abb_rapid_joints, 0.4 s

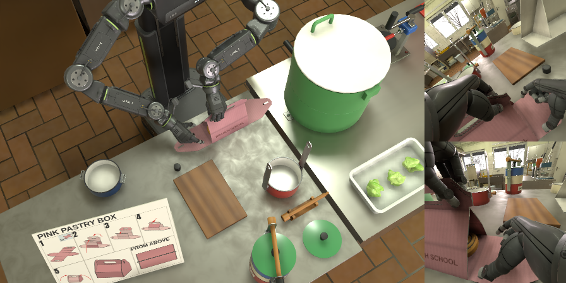R joints 43 71 -84 111 -8 -16 135, 476 -221 33, 18 68 -71, 97 -23 2, 49, tips 11 -3 104, 12 80 105, 5 37 62, -8 34 55, -18 33 50. L joints 79 0 -96 88 42 -72 91, 492 -167 125, -3 -15 -99, -99 17 0, 0, tips 13 -34 103, 17 -45 105, 4 -44 105, -10 -46 101, -23 -41 92. Torso joints 795. Base. Camera 1170 -662 1628, -36 26 -90, 61 79 -1
T_ROB_R: MoveAbsJ [43.0,70.9,-83.6,111.1,-8.3,-16.4,135.3], vmax, fine, tool0;
T_ROB_R: g_MoveTo 48.9;
T_ROB_R: Set_thumb [11.2,-3.1,103.6];
T_ROB_R: Set_index [12.1,80.1,104.6];
T_ROB_R: Set_middle [5.3,36.7,62.0];
T_ROB_R: Set_ring [-8.2,33.9,55.3];
T_ROB_R: Set_little [-18.1,33.2,50.2];
T_ROB_L: MoveAbsJ [79.4,-0.4,-96.1,88.2,42.4,-72.0,91.3], vmax, fine, tool0;
T_ROB_L: g_MoveTo 0.0;
T_ROB_L: Set_thumb [13.3,-33.5,103.0];
T_ROB_L: Set_index [16.7,-44.6,104.7];
T_ROB_L: Set_middle [3.8,-44.5,105.2];
T_ROB_L: Set_ring [-10.2,-45.8,101.1];
T_ROB_L: Set_little [-23.1,-41.1,92.2];
Set_torso [794.8];
Set_base [0.0,0.0,0.0];

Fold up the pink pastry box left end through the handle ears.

T_ROB_R: MoveAbsJ [46.0,72.0,-85.7,112.5,-6.2,-16.7,134.3], vmax, fine, tool0;
T_ROB_R: g_MoveTo 48.6;
T_ROB_R: Set_thumb [12.2,-2.4,103.6];
T_ROB_R: Set_index [12.6,80.7,104.6];
T_ROB_R: Set_middle [5.4,36.7,62.4];
T_ROB_R: Set_ring [-8.1,34.0,55.5];
T_ROB_R: Set_little [-18.0,33.3,50.2];
T_ROB_L: MoveAbsJ [79.4,-0.4,-96.0,88.2,42.4,-72.0,91.3], vmax, fine, tool0;
T_ROB_L: Set_thumb [16.3,-55.1,92.6];
T_ROB_L: Set_index [16.6,-32.8,99.2];
T_ROB_L: Set_middle [4.1,-35.6,100.2];
T_ROB_L: Set_ring [-10.2,-45.5,101.0];
T_ROB_L: Set_little [-23.1,-40.4,92.1];
Set_base [0.0,-0.1,0.0];
